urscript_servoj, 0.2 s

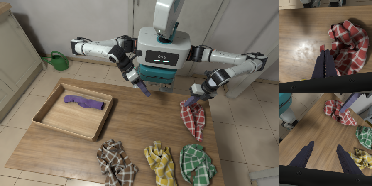R joints 112 50 -82 110 -54 76 -53, 391 -72 190, 2 57 -82, 88 38 29, 70. L joints 126 55 -107 113 -58 82 -114, 389 184 107, -1 -25 -97, -18 95 -25, 3. Torso joints 195. Base. Camera 869 -77 800, -59 -3 -80, -14 99 6
servoj([1.9538, 0.8764, -1.4250, 1.9217, -0.9386, 1.3222, -0.9222]) # right
rq_move(115) # right
servoj([2.2045, 0.9655, -1.8731, 1.9784, -1.0080, 1.4393, -1.9975]) # left
rq_move(249) # left
set_torso([0.195])
set_base([0.000, 0.000, 0.0000])

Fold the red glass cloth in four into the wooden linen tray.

servoj([2.2069, 0.9642, -1.8664, 1.9685, -0.9991, 1.4494, -2.0015]) # left
rq_move(243) # left
set_base([0.000, 0.000, -0.0002])
